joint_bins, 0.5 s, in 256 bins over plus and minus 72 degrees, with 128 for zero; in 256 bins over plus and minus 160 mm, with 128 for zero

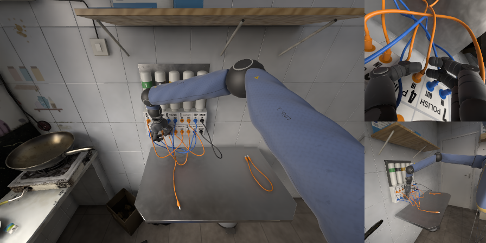R joints 105 -7 -114 76 -68 1 44, 873 240 198, 34 -2 -94, -60 77 -23, 10, tips 0 -19 159, 15 15 161, -15 12 161. Torso joints 714. Base. Head 7 31. Camera 146 9 773, 85 11 -51, 13 -99 0

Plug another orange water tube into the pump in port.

127 127 127 122 129 129 124 0 128 145 118 128 113 120 128 118 120 128 128 128 128 128 128
